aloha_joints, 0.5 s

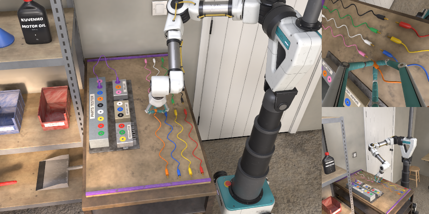R joints 83 27 -118 106 73 -87 -4, 502 -181 39, -2 -42 -91, 3 91 -42, 10, tips 0 -13 197, 10 5 198, -9 4 198. Torso joints 541. Base. Camera 682 1005 1229, -12 -71 -70, -99 15 2
[1.457, 0.479, -2.056, 1.842, 1.268, -1.525, -0.071, 0.06, 0.000, -0.013, 0.197, 0.010, 0.005, 0.198, -0.009, 0.004, 0.198, 0.541, 0.000, 0.000, 0.000]

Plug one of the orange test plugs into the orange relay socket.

[1.582, 0.861, -1.963, 2.002, 1.396, -1.459, -0.023, 0.00, 0.000, -0.005, 0.195, -0.009, -0.003, 0.190, 0.010, -0.004, 0.190, 0.541, 0.000, 0.000, 0.000]
